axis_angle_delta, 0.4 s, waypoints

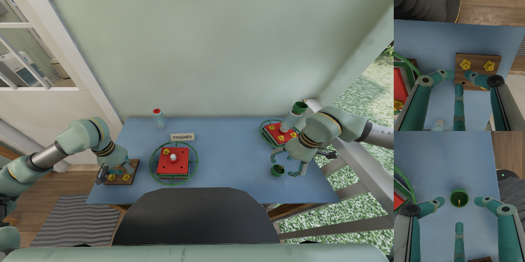R 361 -367 94, 0 0 -100, -63 78 0, 65, tips 0 -40 147, 35 20 147, -35 20 147. L 350 291 79, 1 -1 -100, -54 84 -1, 24, tips 0 20 147, 17 -10 147, -17 -10 147. Base. Camera 103 -1 598, 66 -1 -75, -1 -100 0

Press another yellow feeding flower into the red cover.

right position: 0.0 0.0 0.0; gripper: 6.5; thumb: 0.0 0.0 0.0; index: 0.0 0.0 0.0; middle: 0.0 0.0 0.0
left position: -0.8 1.6 -2.4; rotation: 0.65 0.75 0.15 0.6; gripper: 2.4; index: 0.0 0.0 0.0; middle: 0.0 0.0 0.0
base: 0.0 0.0 0.0
